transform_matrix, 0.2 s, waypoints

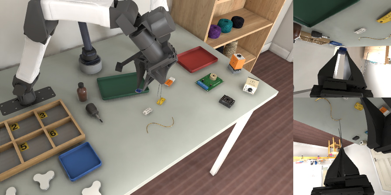R 403 62 191, 39 50 -77, -81 59 -2, 1. L 306 61 89, 35 -73 -59, 89 45 -2, 21. Camera 830 -365 710, -53 47 -71, 59 80 8
right matrix: -0.450 -0.806 0.385 0.403 -0.629 0.592 0.504 0.062 -0.634 -0.016 -0.773 0.191; gripper: 0.001
left matrix: -0.278 0.894 0.352 0.306 0.521 0.448 -0.727 0.061 -0.807 -0.019 -0.590 0.089; gripper: 0.021

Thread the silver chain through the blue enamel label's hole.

right matrix: -0.444 -0.821 0.360 0.371 -0.653 0.571 0.497 0.058 -0.614 -0.014 -0.790 0.210
left matrix: -0.278 0.895 0.349 0.306 0.523 0.446 -0.726 0.061 -0.806 -0.019 -0.592 0.089; gripper: 0.011
